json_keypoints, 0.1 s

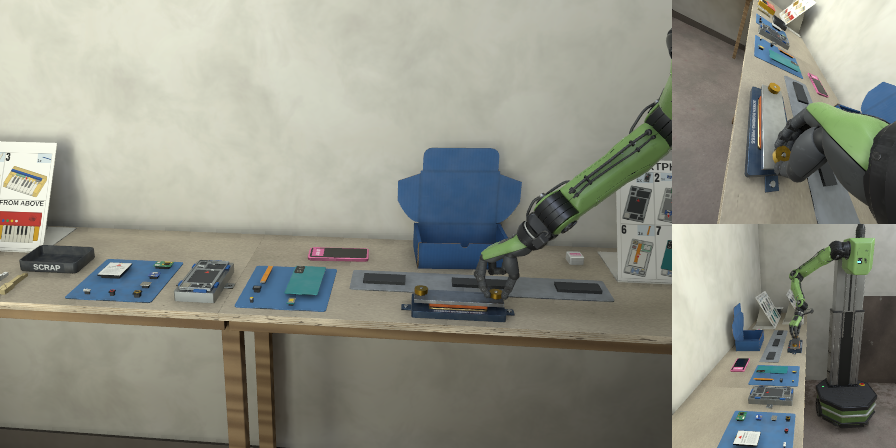R 269 -472 50, 1 1 -100, 80 -60 0, 19, tips 12 28 124, 25 60 125, 7 65 125, -10 40 61. Base. Camera 680 829 675, -5 -94 -34, -100 5 0
{"arm": {"points": [268.5, -472.2, 170.4, 253.5, -459.7, 50.4, 284.9, -483.4, 50.5], "thumb": [11.8, 28.3, 123.9], "index": [25.1, 60.2, 125.2], "middle": [7.3, 65.1, 125.0], "ring": [-9.8, 40.4, 61.0]}, "base": [0.0, 0.0, 0.000]}

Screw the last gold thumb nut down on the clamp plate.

{"arm": {"points": [269.8, -473.8, 170.1, 262.2, -462.9, 50.2, 276.2, -482.3, 50.0], "thumb": [19.1, 63.0, 108.9], "index": [21.2, 44.2, 119.1], "middle": [5.8, 47.6, 117.6], "ring": [-9.9, 40.4, 59.9]}}
